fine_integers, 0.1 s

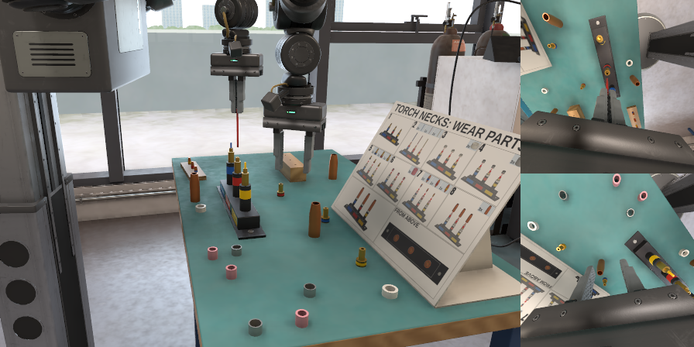R 452 -128 172, 0 0 -100, -91 41 0, 46. L 345 69 251, 0 0 -100, -96 26 0, 3. Base. Camera 342 -919 414, 6 95 -31, 100 -6 1
45171,-12760,17248,17075,-26337,-18,4560,34518,6863,25148,-19038,24964,31,305,0,0,0

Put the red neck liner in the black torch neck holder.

48039,-16122,15440,15117,-27586,53,4560,34390,6440,23711,-19057,24985,-7,6,-2,0,-6
